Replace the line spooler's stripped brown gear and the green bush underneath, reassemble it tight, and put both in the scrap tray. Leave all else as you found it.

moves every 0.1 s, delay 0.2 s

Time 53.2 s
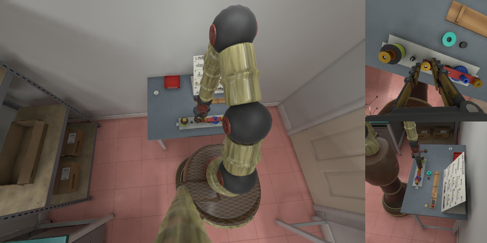C569 R529739345499600501588500547029e531565333

R502500499499442499500e498502508
R502500498500441499500e498502504
R502500498501441500490e499503504
R502500499500441500500e499503504
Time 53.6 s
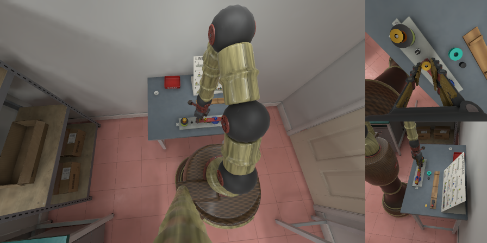C569 R529739345500600499540501591026e531566334

R502500499500441500500e499503504
R502500499501442500500e498502503
R502500499501442500500e499503501
R501500499501441500500e499502500
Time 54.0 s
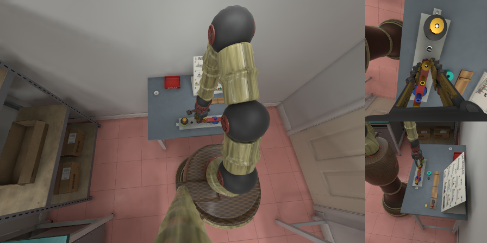C569 R529739346500600499456501590025e531566335

R501500499500441500500
R501500499500441500500
R501500499501441500500
R501500499501441500500
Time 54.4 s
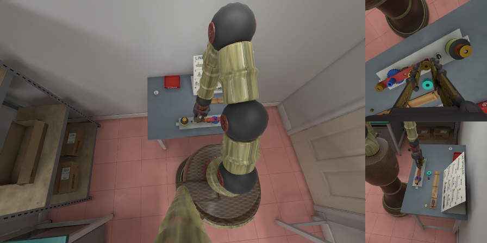C569 R529738346500600499403500524025e530565335

R501500499500441500500
R501500499500442500500
R501500499500442500500
R501500499500442499500
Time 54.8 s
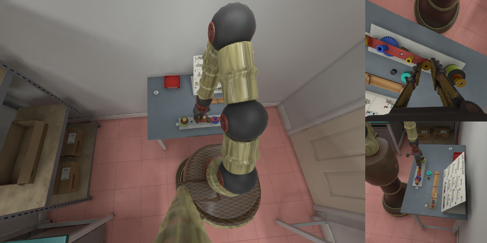C569 R528738346500600500420500440025e530565335

R501500498501442499500
R501500498501442500500
R501500498500441500500
R501500499500441499500
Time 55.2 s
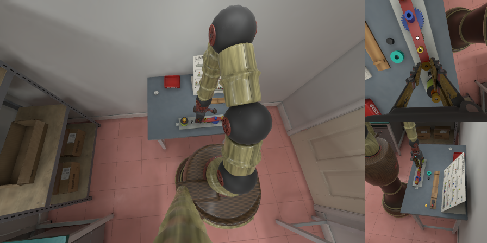C569 R528738346500600501494501400025e530565333

R501500498500442499500
R502500498500442500510
R502500498500442500509
R502500498500446499500
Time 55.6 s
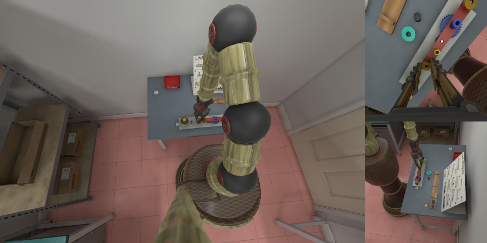C569 R528738346500600500573500432025e530565334

R502500498500466499500
R502500498500488500500
hold
R501499498
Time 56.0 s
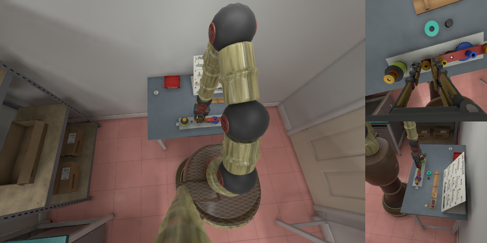C569 R529738346500600500599500489031e531565334

hold
hold
hold
hold
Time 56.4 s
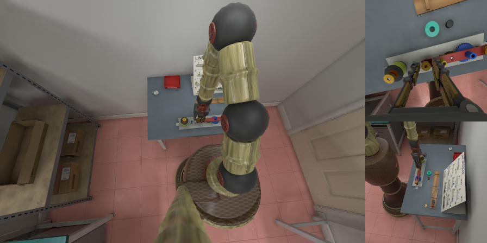C569 R528738346499600500599500488035e530565334

hold
hold
R502500497
hold
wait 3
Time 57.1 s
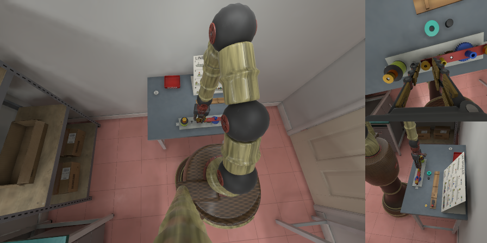C569 R529738345500600499599500488035e531565334

R500499498501524500500
R500499498501548500500
R501499498500558500500
R501500498500559500500
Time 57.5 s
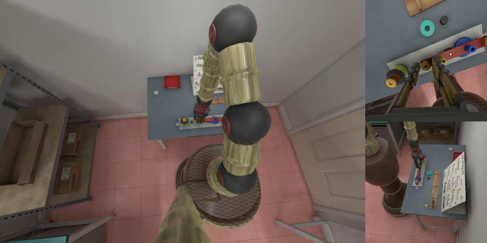C569 R528738345500600500594500465035e531565333

R501500499500558500500
R501499498500558501500
R501499498500558501500
R501500498500558500500
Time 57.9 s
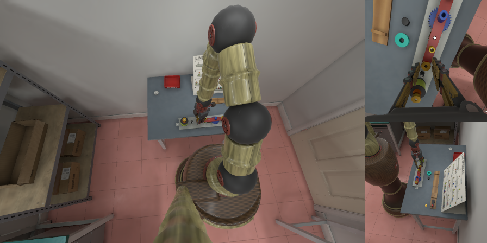C569 R528738345500600500532500405035e530565333

R501500498500557500500
R501499498501557500500
R501499498500558500500
R501498498500558500500
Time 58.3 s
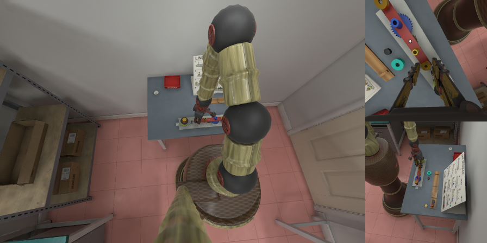C569 R528738345500600500448500415035e530565333

R501499498500558500500
R501499499500558500500
R501499499500558500500
R501498500500558500500
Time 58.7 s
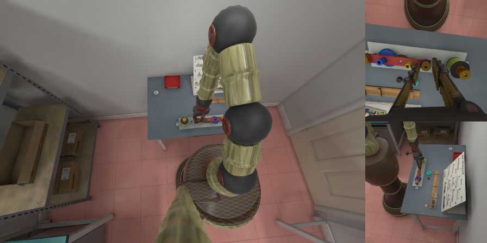C569 R528738345500600500401500486035e530565333

R501499499500558500500
R501499498500557500500
R501499498500557501500
R501499498500558501500e502503500
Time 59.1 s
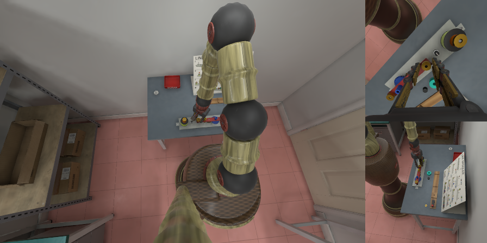C569 R529738345501600500426501567035e530565335

R501499498500558500500e501503502
R501499498500558500500e500503503
R501499499500558500500e500503502
R501499499500558500484e501503501
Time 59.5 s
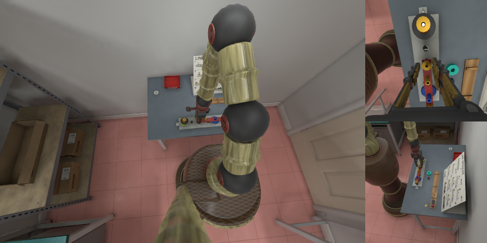C569 R528739345500600499504501600035e530565334

R501499499500558500500e500502502
R501499498500554500500e500503502
R501499498500532500500e500502502
R501500498500506500500e499502502
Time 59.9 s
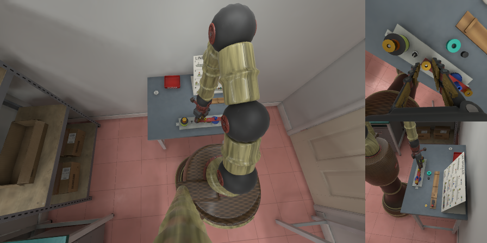C569 R529738345500600499579500561035e530565334

R501500498500476500500e499502503
R501500498500454500500
R501500498500444500500
R501500498500442500500
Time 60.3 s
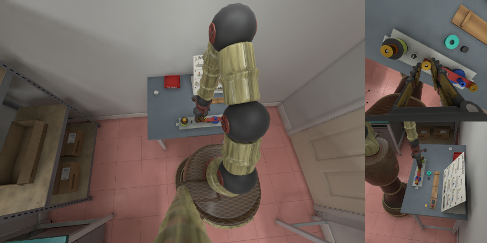C569 R528738345500600500575500566026e530565334

R501500498500441500490
R501500498500442500500
R501500498500442500500
R501500498500442500500
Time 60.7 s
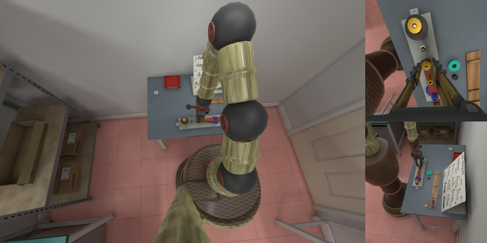C569 R528738345500600499499501600026e530565334

R501500498500442500500
R501500498500442500500
R501500498500442500500
R501500497500442500500
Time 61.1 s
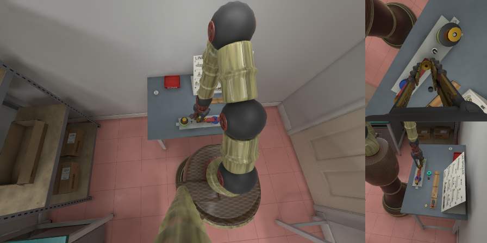C569 R528738345500600499423500564025e530565335

R501500497500442500500
R501500497500442500500
R501499497500442500500
R501499497501443500500
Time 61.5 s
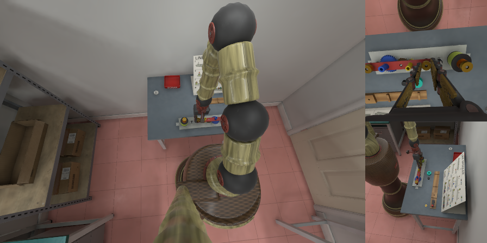C569 R528738346500600500402500483025e530565334

R501499497501443500500e499501499
R501498497500443499500e500502499
R501498498500443499500
R501498498500445500500
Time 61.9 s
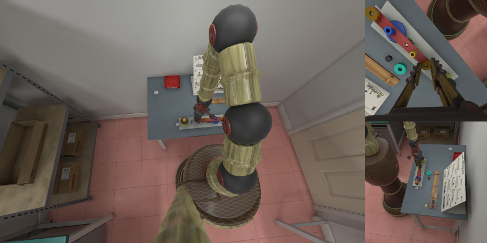C569 R528738346500600501449500414025e530565333

R502498498500466500500
R502499498500488500500
hold
hold
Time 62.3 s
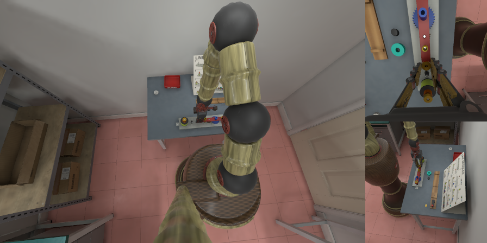C569 R528737345500600500509500400025e531564333

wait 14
R501499497
Re499503498
Re500503495
Re502504490
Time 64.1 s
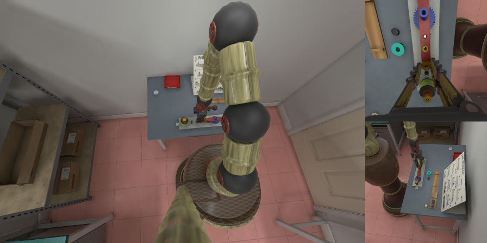C569 R528737345500600500510500400025e531564333

Re503505485
Re504506478
Re499503505
Re499503505
R501496498
R501491498
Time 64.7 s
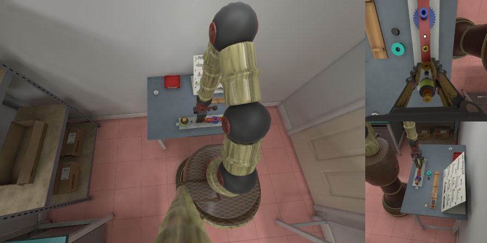C569 R528737345500600500510500400025e530564332

R499484500
R495479505e495483493
R489481511
R481483519
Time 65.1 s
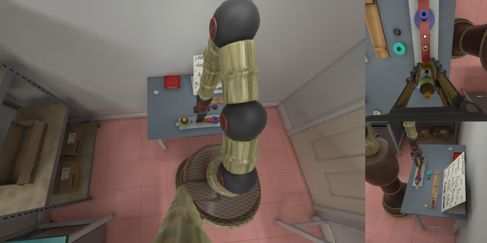C569 R528733346500600501510501400025e530560333

R471485528
R465492533
R470498532
R478503527
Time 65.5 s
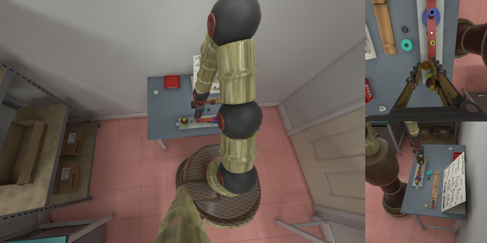C569 R522728353501600501509501400025e526557330

R483508521
R489518513
R494526507
R498532502
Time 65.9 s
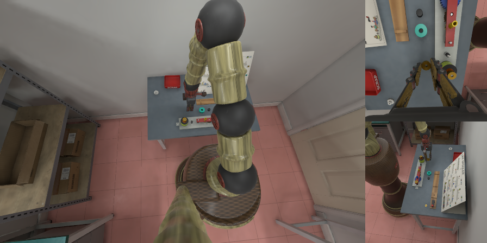C569 R512730365501600500510500400025e521561332

R501532499
R502527498
R501520499
R501513499
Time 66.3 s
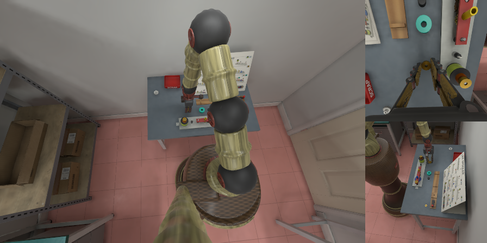C569 R510743367500600500510500400025e518573340

R501506499
R501501499
R501499499500500500512
hold
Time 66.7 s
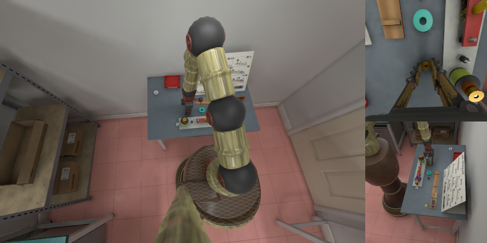C569 R510750367500600500510500400025e517578343

hold
hold
hold
hold
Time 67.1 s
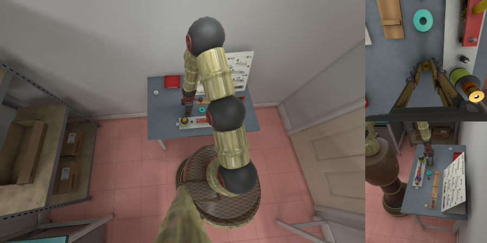C569 R510750367500600500510500400028e517579343

hold
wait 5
R500497501
hold
hold
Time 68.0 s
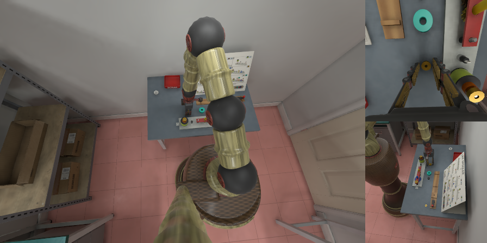C569 R510750367500600500510500400038e517579343

hold
R501492499500501500497
R501483499500504500500
R501471499500516501500
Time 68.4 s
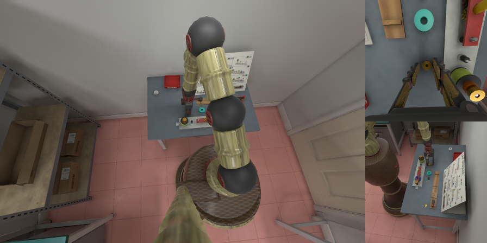C569 R510750367500600500509500400038e517578343

R501463499500529501500
R504461498500536500500
R508466497500538500500
R517476495499540500500
